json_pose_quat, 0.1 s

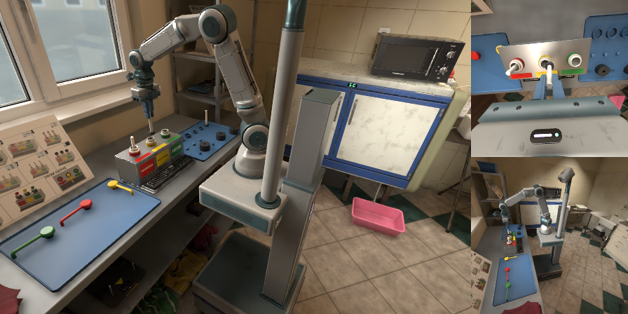R 514 102 1068, 0 0 -100, 6 -100 0, 11. Base. Camera -289 777 1483, 41 -74 -52, -86 -51 5
{"arm": {"position": [0.514, 0.102, 1.068], "rotation": [0.000, 1.000, 0.028, 0.000], "gripper": 0.011}, "base": [0.000, 0.000, 0.000]}

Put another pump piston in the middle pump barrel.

{"arm": {"position": [0.511, 0.115, 1.065], "rotation": [-0.001, 1.000, 0.029, 0.000], "gripper": 0.000}}
